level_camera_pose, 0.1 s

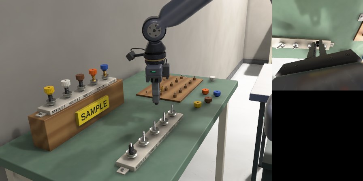R 49 323 795, 0 100 1, 18 -1 98, 12. Base. Camera 410, -2 35 94, 100 5 0
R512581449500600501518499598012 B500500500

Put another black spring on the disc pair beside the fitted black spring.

R508580435500600500518500598007
